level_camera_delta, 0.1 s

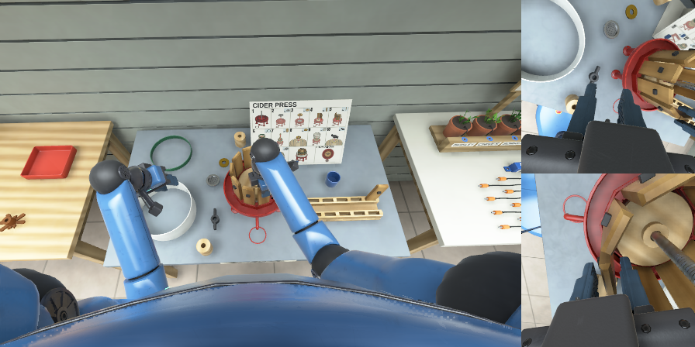R 11 776 365, 0 100 0, -34 0 94, 30. L -275 681 338, 20 90 38, 89 -33 31, 30. Base. Camera 1029, 0 88 48, 100 0 0

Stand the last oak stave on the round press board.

R500493500 L500500500 B500500500
